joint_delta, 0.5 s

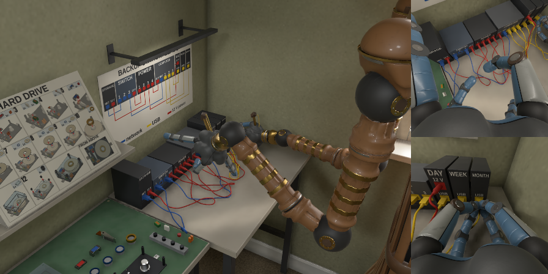R joints 79 -3 -63 87 59 -15 67, 788 -346 58, 98 -4 -19, -15 -74 -65, 0, tips 0 -9 177, 8 0 180, 2 9 177, -10 -3 178. L joints 48 2 -49 128 22 -85 114, 664 144 225, 65 -35 -67, 8 -85 52, 30, tips 0 25 163, 145 0 159, 0 -25 163, -146 0 157. Torso joints 455. Base. Camera -12 1209 1011, 45 -74 -49, -85 -52 0

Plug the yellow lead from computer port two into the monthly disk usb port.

R503488512510499485489526t500485502i516501498m497515501r486503500 L499538512517528464525545t500524516i502500497m500477515r500500500 B500500500
